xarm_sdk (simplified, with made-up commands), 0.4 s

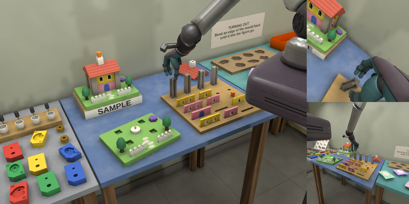R 604 -45 122, 0 0 -100, 97 -24 0, 39, tips 15 19 124, 24 74 125, 6 74 125, -10 40 66, -21 39 59. Base. Camera -181 748 671, 64 -56 -52, -67 -74 -4
arm.set_servo_cartesian([604.0, -44.9, 121.5, -179.9, 0.2, 76.1])
arm.set_gripper_position(349)
arm.move_thumb(14.7, 19.4, 124.3)
arm.move_index(24.1, 74.2, 125.2)
arm.move_middle(6.2, 73.6, 125.4)
arm.move_ring(-10.1, 40.1, 65.8)
arm.move_little(-21.3, 39.4, 59.1)
base.move(0.0, 0.0, 0.0)

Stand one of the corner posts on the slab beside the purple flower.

arm.set_servo_cartesian([617.0, -60.8, 87.1, -180.2, -0.1, 75.3])
arm.move_thumb(15.3, 19.3, 124.3)
arm.move_index(24.1, 74.6, 125.2)
arm.move_middle(6.2, 73.7, 125.4)
arm.move_ring(-10.2, 40.1, 65.6)
arm.move_little(-21.0, 39.3, 59.2)
base.move(0.0, -0.1, 0.0)
